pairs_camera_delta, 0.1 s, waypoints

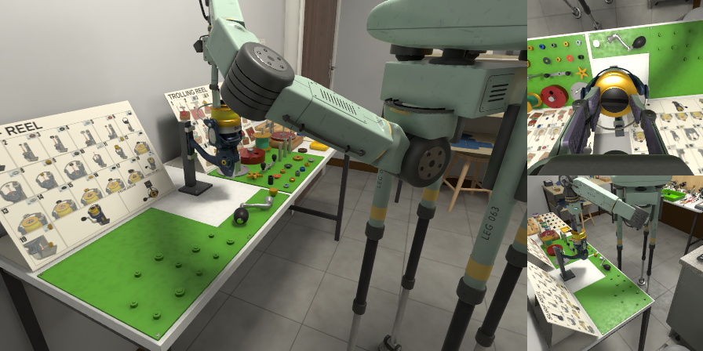R -104 -201 806, -1 91 40, -54 34 -77, 47. Base. Camera 431, 1 -91 -41

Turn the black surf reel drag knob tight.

position x=+1 y=+0 z=+1 rotation rx=-0.1 ry=+15.2 rz=+6.6 grip=-3 | base forward=+0 left=+1 turn_left=+0.0
